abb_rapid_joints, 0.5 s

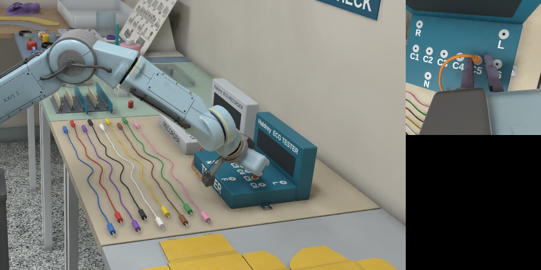R joints 113 48 2 73 46 42 -95, -117 -709 67, 29 -68 -68, -93 -37 -2, 19. Torso joints 397. Base. Camera -1291 -114 659, 87 -34 -37, -34 -94 8
MoveAbsJ [112.9,47.9,1.9,73.4,46.4,42.2,-95.4], vmax, fine, tool0;
g_MoveTo 18.7;
Set_torso [397.0];
Set_base [0.0,0.0,0.0];

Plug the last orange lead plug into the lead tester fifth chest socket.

MoveAbsJ [112.3,45.9,0.1,74.6,43.2,43.7,-94.9], vmax, fine, tool0;
g_MoveTo 18.2;
Set_base [-0.2,0.0,0.0];
